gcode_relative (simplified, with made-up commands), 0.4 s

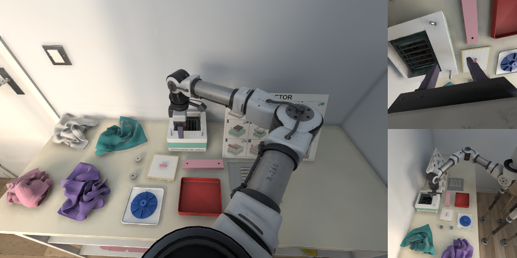R 757 73 153, -1 1 -100, -100 -1 1, 66. Base. Head 2 46. Camera 251 3 676, 70 3 -72, 4 -100 0

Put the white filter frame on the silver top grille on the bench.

G91 G1 X16.9 Y-14.3 Z-25.0 A0.1 B-0.1 C0.4 S66.0
